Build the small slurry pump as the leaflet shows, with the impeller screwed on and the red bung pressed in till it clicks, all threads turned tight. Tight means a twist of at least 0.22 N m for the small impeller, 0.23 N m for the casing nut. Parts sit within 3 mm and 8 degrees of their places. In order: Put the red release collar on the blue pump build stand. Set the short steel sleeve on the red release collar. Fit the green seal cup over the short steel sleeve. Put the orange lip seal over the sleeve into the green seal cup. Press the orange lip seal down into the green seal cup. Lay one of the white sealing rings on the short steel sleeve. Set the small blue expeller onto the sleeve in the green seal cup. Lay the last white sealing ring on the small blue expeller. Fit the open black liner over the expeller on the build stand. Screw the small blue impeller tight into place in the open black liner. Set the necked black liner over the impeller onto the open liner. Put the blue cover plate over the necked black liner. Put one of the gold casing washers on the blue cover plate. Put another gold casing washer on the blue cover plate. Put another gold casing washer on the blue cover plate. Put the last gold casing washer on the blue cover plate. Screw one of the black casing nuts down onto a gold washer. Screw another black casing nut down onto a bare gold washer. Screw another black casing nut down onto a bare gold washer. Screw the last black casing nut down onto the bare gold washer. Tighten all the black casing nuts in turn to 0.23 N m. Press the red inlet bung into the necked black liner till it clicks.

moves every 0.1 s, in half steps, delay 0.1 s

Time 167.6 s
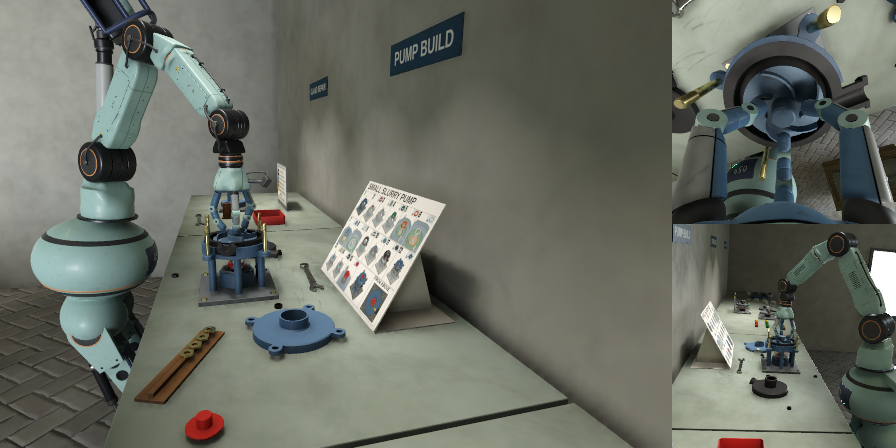C513 R434560508501600500455501411045t500469647i526516647m474515647e374445544

R500500500498382501500
R500500500500380500500
R500500500500382500500
R500500500500382500500
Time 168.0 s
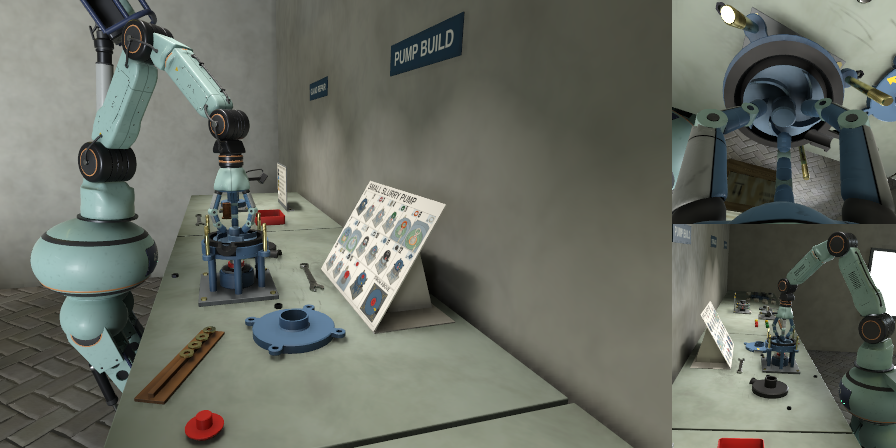C513 R434560508500600500541500409045t500469647i526516647m474515647e374445544

R500500500500384500500
R500500500500382500500
R500500500499382498500
R500500500497380499500
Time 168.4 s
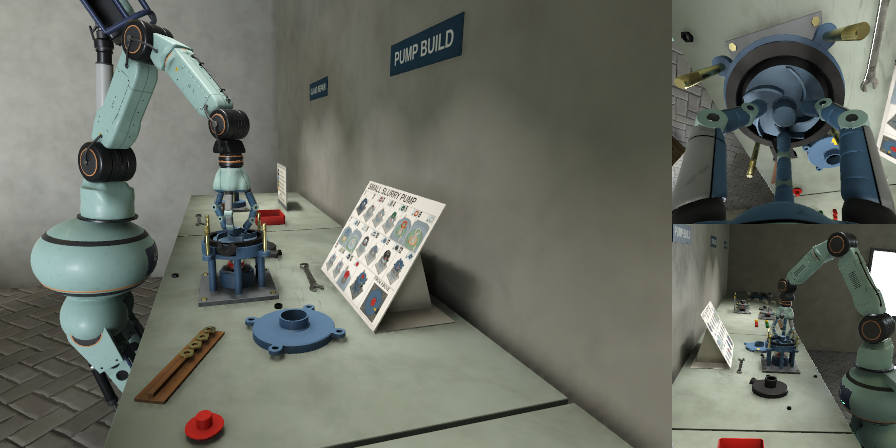C513 R434560508500600501593501463045t500469647i526516647m474515647e374445544

R500500500498382501500
R501500502498382501500
R500500500500382500500
R500500500500380500500
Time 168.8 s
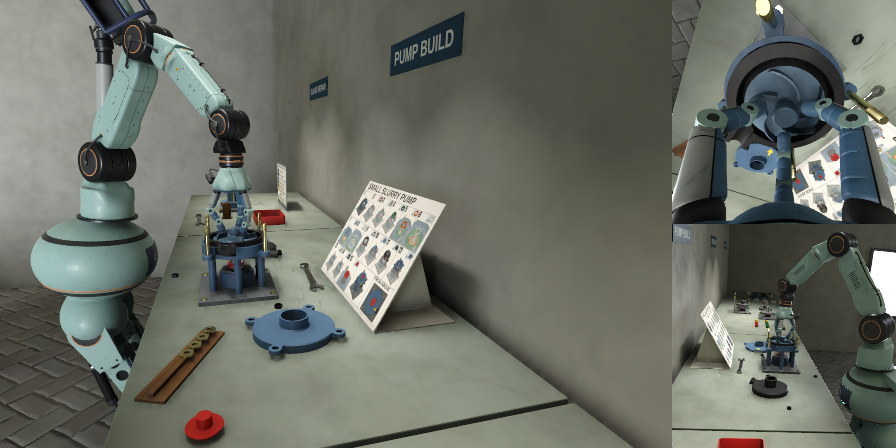C513 R434560508500600500581500559045t500469647i526516647m474515647e374445544

R500500500500382500500
R500500500498384501500
R500502500497382499500
R500504500499380498500
